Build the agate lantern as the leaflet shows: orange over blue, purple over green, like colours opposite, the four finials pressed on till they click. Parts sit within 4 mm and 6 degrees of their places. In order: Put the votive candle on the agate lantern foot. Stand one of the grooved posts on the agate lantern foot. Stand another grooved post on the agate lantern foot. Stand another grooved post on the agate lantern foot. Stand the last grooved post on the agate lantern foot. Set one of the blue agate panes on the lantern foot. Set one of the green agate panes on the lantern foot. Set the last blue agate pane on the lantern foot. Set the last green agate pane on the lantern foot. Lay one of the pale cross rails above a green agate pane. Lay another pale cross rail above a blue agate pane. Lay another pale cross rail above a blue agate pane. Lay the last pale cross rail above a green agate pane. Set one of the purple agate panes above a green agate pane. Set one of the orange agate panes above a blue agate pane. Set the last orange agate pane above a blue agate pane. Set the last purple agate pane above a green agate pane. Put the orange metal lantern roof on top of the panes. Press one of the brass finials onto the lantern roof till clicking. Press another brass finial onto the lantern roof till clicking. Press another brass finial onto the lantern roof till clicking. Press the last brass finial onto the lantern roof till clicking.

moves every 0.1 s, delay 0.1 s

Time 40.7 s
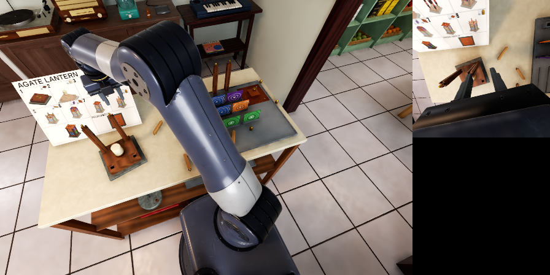C556 R415623374491598515586500550041e482541312

R544499531500502500500
R544499531500503500500
R544500531500503500500
R544501531500503500500
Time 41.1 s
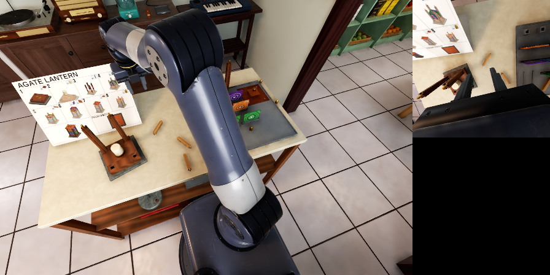C556 R434623388492599515588500547041e490539317

R544500532
R544500532501502499500
R544500531501503499500
R545501531500503500500
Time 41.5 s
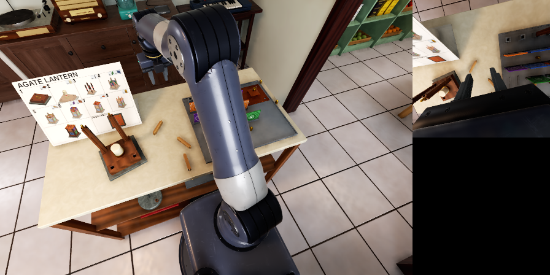C556 R452623402492599515590500544041e497540323

R545501531500503500500
R544501532501503500500
R544501532501502500500
R545502532500502500500
